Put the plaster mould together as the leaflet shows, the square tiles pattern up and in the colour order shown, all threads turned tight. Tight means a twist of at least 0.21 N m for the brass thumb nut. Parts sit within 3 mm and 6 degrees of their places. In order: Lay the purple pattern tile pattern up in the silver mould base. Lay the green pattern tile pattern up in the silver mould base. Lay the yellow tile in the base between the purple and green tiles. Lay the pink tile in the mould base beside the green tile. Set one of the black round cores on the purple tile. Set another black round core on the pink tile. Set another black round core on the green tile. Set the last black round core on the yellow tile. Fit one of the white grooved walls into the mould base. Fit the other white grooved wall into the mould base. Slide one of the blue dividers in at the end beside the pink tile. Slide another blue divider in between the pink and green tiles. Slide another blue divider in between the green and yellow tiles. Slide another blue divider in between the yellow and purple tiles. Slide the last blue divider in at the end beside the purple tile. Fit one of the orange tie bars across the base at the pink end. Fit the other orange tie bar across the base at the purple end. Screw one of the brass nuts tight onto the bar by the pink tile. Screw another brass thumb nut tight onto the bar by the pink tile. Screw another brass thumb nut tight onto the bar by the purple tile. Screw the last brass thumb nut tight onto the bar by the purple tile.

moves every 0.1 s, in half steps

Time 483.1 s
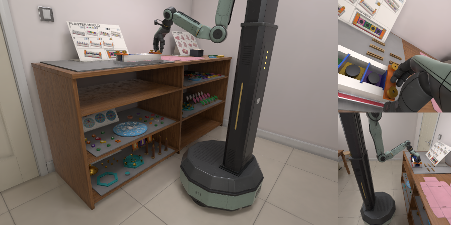C520 R480516625500600500452500588050t520521649i531590650m509591650r486549580e575489574

R500496500
R500488500
R500476500
R500462500
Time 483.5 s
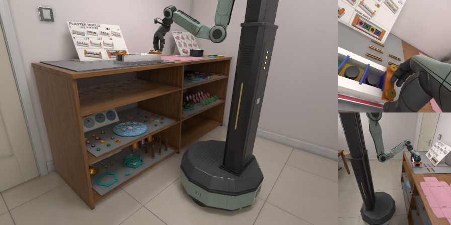C520 R480513625499600500452499588050t520522649i531590650m509591650r486549580e574489574

R506448497
R517436491
R530430485
R540428479
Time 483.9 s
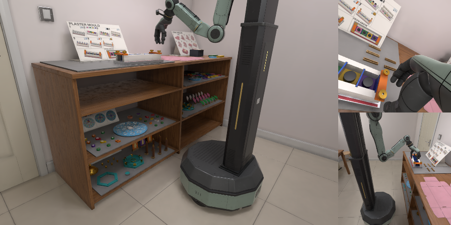C520 R484500623499600501453499588050t520522649i531590650m509591650r486549580e571489575

R541432478
R535442481
R529454487
R521466489
